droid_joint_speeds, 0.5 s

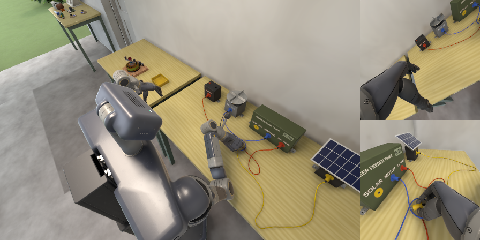R joints -8 37 -46 82 -27 -114 139, 538 -75 38, 62 0 -79, -1 -100 0, 1, tips 5 33 123, 16 54 125, 6 45 63, -10 43 56, -22 42 51. L joints -76 -66 140 125 88 -107 8, 287 394 230, 0 0 -100, -100 0 0, 96, tips 15 12 123, 21 -106 124, 4 -106 125, -13 -107 122, -28 -104 102. Torso joints 571. Base. Camera 19 -343 925, 32 55 -77, 78 -61 -12

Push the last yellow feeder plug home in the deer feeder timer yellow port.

[-0.01, -0.10, 0.01, -0.02, -0.05, 0.07, 0.05, 1.00, 0.011, -0.011, 0.007, -0.004, 0.016, 0.009, 0.000, 0.000, -0.002, 0.000, 0.000, 0.000, 0.000, 0.000, 0.000, 0.00, 0.00, 0.00, 0.00, 0.00, 0.00, 0.00, 0.00, 0.000, 0.000, 0.000, 0.000, 0.000, 0.000, 0.000, 0.000, 0.000, 0.000, 0.000, 0.000, 0.000, 0.000, 0.000, 0.000, 0.000, 0.000, 0.000]
